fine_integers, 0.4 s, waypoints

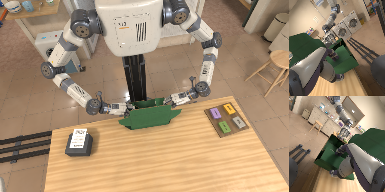R 298 -104 873, 2 39 -92, 4 92 39, 59, tips 15 10 125, 24 83 126, 6 85 125, -10 40 66, -22 39 60. L 308 166 884, -1 -38 -93, 4 92 -38, 56, tips 15 -10 125, 24 -83 125, 6 -80 125, -10 -41 66, -21 -39 60. Base. Camera 804 -64 1762, -56 8 -82, 19 98 -4
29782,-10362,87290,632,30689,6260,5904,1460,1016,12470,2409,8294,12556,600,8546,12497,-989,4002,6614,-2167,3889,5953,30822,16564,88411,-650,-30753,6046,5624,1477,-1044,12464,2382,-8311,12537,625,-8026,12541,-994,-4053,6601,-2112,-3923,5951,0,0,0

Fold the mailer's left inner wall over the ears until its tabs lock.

29710,-10558,86436,655,30792,5857,4413,1468,1029,12471,2320,8290,12556,603,7445,12397,-998,4006,6601,-2160,3943,5903,30862,13497,88211,-648,-30543,6860,5769,1481,-1045,12465,2384,-8290,12536,634,-8313,12535,-996,-4053,6612,-2083,-3925,5932,1,-3,0
